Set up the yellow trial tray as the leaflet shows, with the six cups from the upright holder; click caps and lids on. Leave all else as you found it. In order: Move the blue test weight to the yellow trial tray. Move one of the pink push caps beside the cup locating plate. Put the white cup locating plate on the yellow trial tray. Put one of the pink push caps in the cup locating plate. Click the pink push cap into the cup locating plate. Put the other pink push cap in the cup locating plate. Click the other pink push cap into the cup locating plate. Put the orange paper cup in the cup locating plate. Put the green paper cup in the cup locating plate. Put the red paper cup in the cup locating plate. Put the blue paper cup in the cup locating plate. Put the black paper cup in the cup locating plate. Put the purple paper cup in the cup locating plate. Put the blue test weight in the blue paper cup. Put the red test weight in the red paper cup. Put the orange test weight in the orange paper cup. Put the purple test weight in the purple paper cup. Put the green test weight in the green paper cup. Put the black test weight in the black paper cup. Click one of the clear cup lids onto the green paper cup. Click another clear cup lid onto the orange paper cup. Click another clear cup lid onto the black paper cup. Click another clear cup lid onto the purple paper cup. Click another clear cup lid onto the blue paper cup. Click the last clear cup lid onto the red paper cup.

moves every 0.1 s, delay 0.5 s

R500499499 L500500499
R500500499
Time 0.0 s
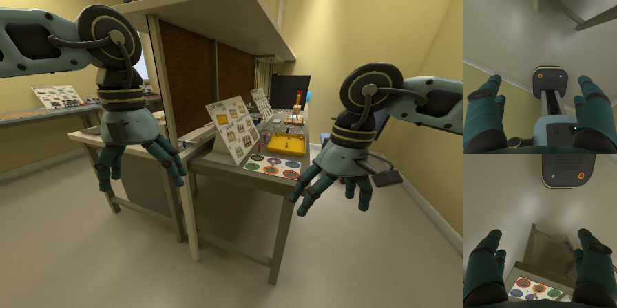C526 R550561315500600500400500490112t519434631i519566631m481566631r481434631e607524267 L457547316500600500599500510112t519566631i519434631m481434631r481566631e411508257 E494526

hold
Re501497501 Le499497501
Re501495501 L499500499e497494501
Re502493501 Le496492501
Re502492501 Le496491501
R499500499e503491501 Le496489501
Re503489502 Le496487501
Re503488502 Le495485502
Re504487502 Le495484502
Re504486502 Le495483503
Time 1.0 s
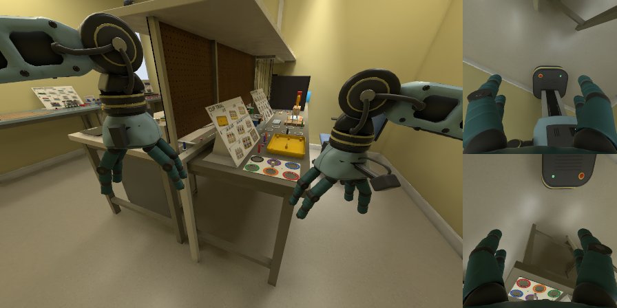C526 R550563315500600500400500490112t519434631i519566631m481566631r481434631e608525267 L457549316500600500600500510112t519566631i519434631m481434631r481566631e410508257 E494526

Re504484502 Le495482503
Re504483502 Le495481503
R500500499e503483502 Le495480503
Re503483503 L500500499e496480504
Re503482503 Le496480504
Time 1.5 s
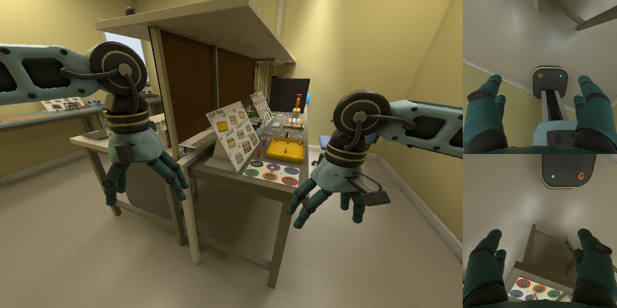C526 R550571315500600500400500490112t519434631i519566631m481566631r481434631e609528268 L457556316500600500599500510112t519566631i519434631m481434631r481566631e408510258 E494526

Re502482503 Le496480505
Re502482503 Le497480505
Re502482504 Le497480505
Re502482504 Le497480505
Re501481504 Le498480506
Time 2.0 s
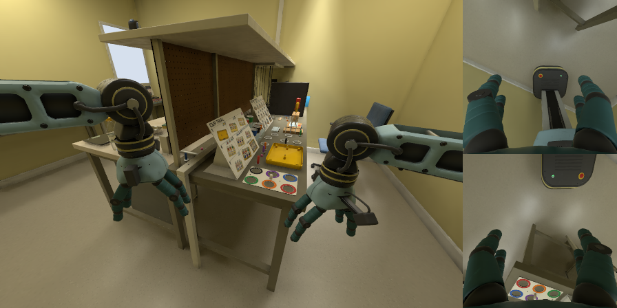C526 R550583315500600500400500490112t519434631i519566631m481566631r481434631e611530269 L457568316500600500599500510112t519566631i519434631m481434631r481566631e406511259 E494526

Re501481504 Le498480506
Re500480504 Le499480506
Re500481505 L499499498e499481506
Re500481505 Le499481506
Re499481505 Le500481507
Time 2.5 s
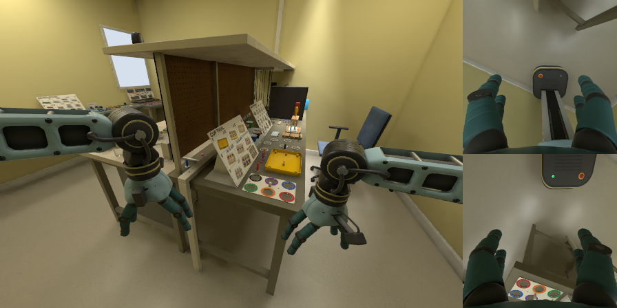C526 R550593315500600500400500490112t519434631i519566631m481566631r481434631e612534270 L457578316500600500600500510112t519566631i519434631m481434631r481566631e405514261 E494526

R500498499e499481505 Le501481507
Re499483505 Le501483507
Re499486505 Le501486506
Re499489504 L500499499e500490505
Re499491503 Le500492504
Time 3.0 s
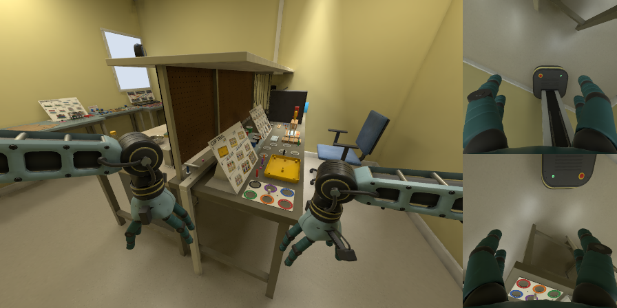C526 R550604315500600499400500490112t519434631i519566631m481566631r481434631e612537271 L457590316500600500600500510112t519566631i519434631m481434631r481566631e404517263 E494526

hold
Re499495502 Le501495502
hold
hold
L499499499
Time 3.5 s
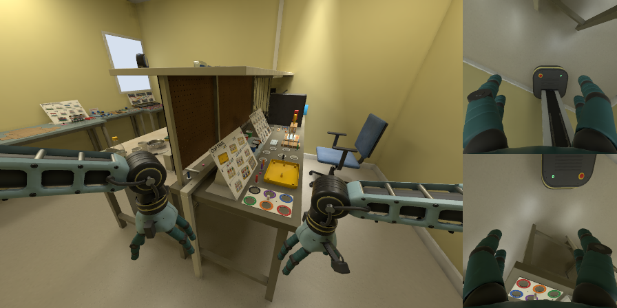C526 R550613315500600499400500490112t519434631i519566631m481566631r481434631e612539273 L457599316500600500600500510112t519566631i519434631m481434631r481566631e405519266 E494526

hold
hold
Le494508504
L500499498e484522508
R499499499 Le477535511
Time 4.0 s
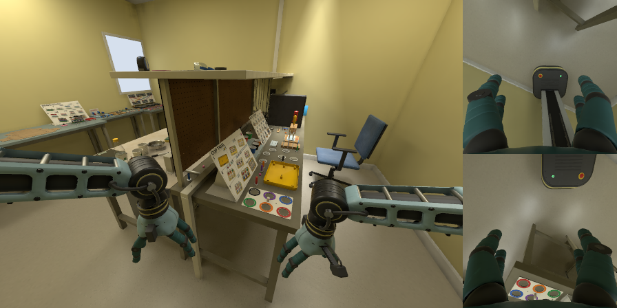C526 R550616315500600500400500490112t519434631i519566631m481566631r481434631e612540274 L457601316500600500600500510112t519566631i519434631m481434631r481566631e405519267 E494526

Le477543513
Le480546513
Le483547512
Le487547511
Le492546511
Le495542509
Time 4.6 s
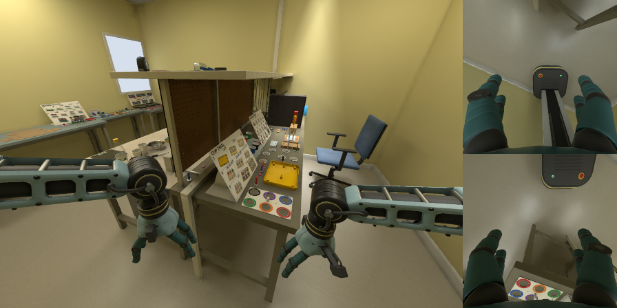C526 R550616315500600500400500490112t519434631i519566631m481566631r481434631e611540274 L458601316500600500600500510112t519566631i519434631m481434631r481566631e401525269 E494526

hold
hold
hold
hold
hold
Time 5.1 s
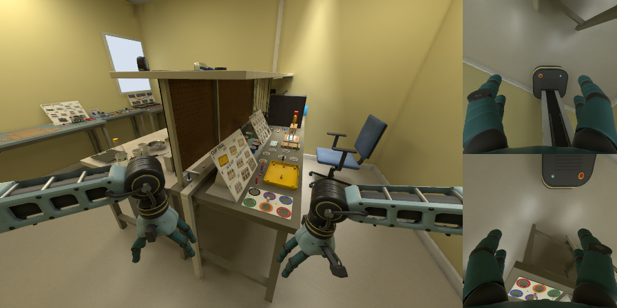C526 R550616315500600500400500490112t519434631i519566631m481566631r481434631e612540274 L457601316500600500599500510112t519566631i519434631m481434631r481566631e393545274 E494526

B502502495
B505504488
L499500500 B508507480
B511510473
B514513465
B517515458
